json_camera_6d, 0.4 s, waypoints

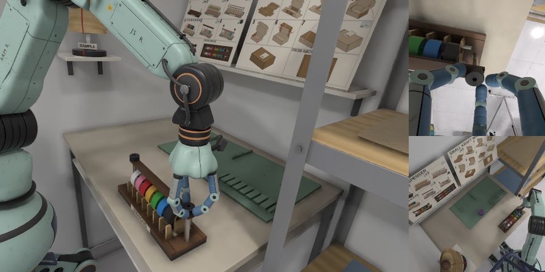R -30 146 521, -7 93 37, 33 37 -87, 30, tips 0 -26 146, 7 18 142, -15 17 145. Base. Camera 450, 8 -92 -37
{"arm": {"position": [-0.030, 0.146, 0.521], "rotation": [0.941, -0.058, 0.334, 0.331, 0.373, -0.867], "gripper": 0.030, "thumb": [0.000, -0.026, 0.146], "index": [0.007, 0.018, 0.142], "middle": [-0.015, 0.017, 0.145]}, "base": [0.000, 0.000, 0.000]}

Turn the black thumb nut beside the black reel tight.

{"arm": {"position": [-0.029, 0.133, 0.515], "rotation": [0.941, -0.058, 0.334, 0.331, 0.373, -0.867], "gripper": 0.037, "thumb": [0.000, -0.027, 0.146], "index": [0.022, 0.014, 0.146], "middle": [-0.023, 0.014, 0.147]}, "base": [0.000, 0.000, 0.000]}
